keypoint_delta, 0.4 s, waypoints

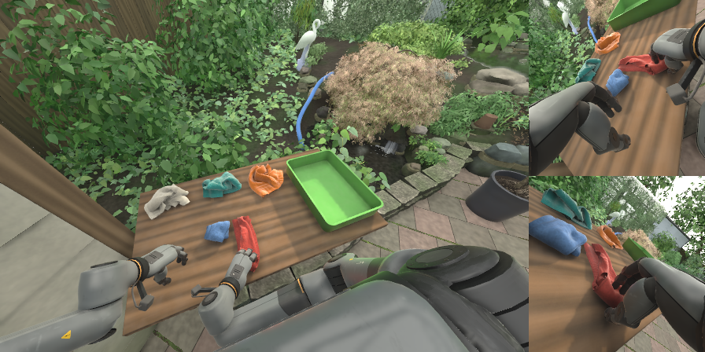R -80 720 211, 12 95 30, 36 -32 87, 36, tips 17 21 124, 26 74 125, 6 74 124, -15 72 121. L -288 620 163, -4 100 -8, -35 -9 -93, 44, tips 17 -16 123, 26 -77 125, 6 -77 125, -15 -77 121. Base. Camera 745, 0 73 68, 100 0 0

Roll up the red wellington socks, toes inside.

R500502501508495520499500497t500506500i500493500m500492500r500494500 L500500500498500496501501505t500500500i500501500m500500500r500500500 B500500500
